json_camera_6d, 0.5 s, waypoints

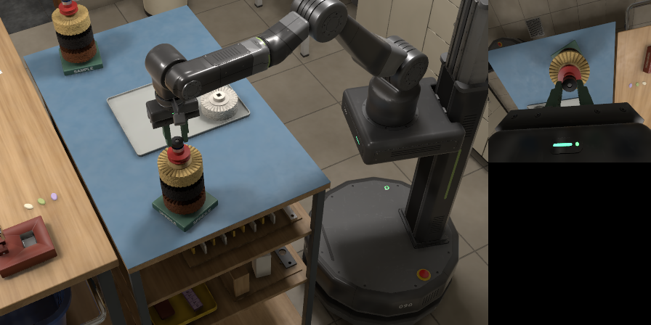R -160 -57 1634, 2 67 74, -93 28 -23, 28. Base. Camera 1428, -2 -67 -74
{"arm": {"position": [-0.160, -0.057, 1.634], "rotation": [0.368, 0.686, -0.628, -0.930, 0.285, -0.233], "gripper": 0.028}, "base": [0.000, 0.000, 0.000]}

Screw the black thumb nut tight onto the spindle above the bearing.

{"arm": {"position": [-0.160, -0.057, 1.633], "rotation": [-0.446, 0.668, -0.595, -0.895, -0.322, 0.308], "gripper": 0.000}, "base": [-0.001, 0.001, 0.000]}
